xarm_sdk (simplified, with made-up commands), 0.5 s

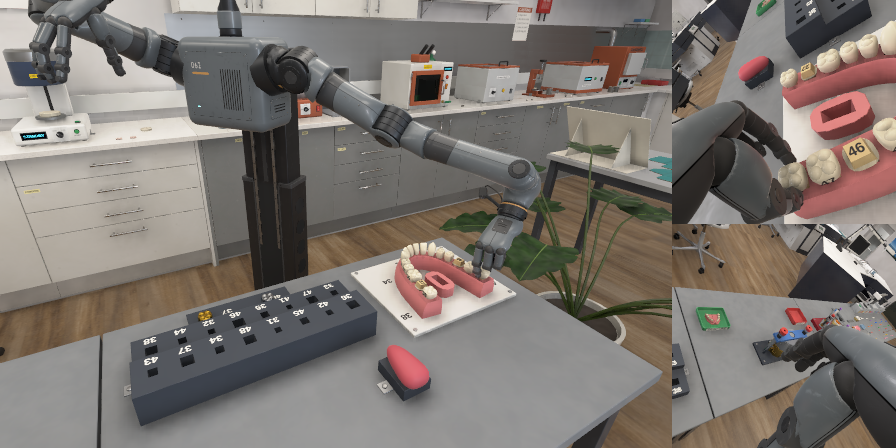R 535 68 512, 0 0 -100, 100 0 0, 96, tips 17 -13 122, 29 106 123, 6 107 125, -18 107 121. L 157 772 69, 0 1 -100, -96 29 0, 11, tips 16 -27 124, 25 -64 125, 6 -45 63, -14 -42 56. Base. Camera 1012 770 571, -82 -37 -44, -42 91 1
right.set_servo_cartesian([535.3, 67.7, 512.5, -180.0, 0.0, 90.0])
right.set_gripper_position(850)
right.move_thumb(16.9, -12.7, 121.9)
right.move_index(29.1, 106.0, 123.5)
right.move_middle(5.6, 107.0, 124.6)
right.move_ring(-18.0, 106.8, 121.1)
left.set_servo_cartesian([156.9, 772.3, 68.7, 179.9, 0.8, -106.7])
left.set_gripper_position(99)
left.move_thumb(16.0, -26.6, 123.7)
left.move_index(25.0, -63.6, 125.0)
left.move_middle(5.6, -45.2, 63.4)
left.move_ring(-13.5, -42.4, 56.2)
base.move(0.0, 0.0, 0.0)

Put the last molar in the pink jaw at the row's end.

right.set_servo_cartesian([535.3, 67.2, 512.5, -180.0, 0.0, 90.0])
left.set_servo_cartesian([157.0, 772.6, 66.5, 179.9, 0.9, -106.7])
left.set_gripper_position(144)
left.move_thumb(16.1, -23.7, 123.6)
left.move_index(25.1, -66.6, 125.0)
left.move_middle(5.6, -45.3, 63.4)
left.move_ring(-13.4, -42.4, 56.1)
base.move(0.1, 0.0, 0.0)
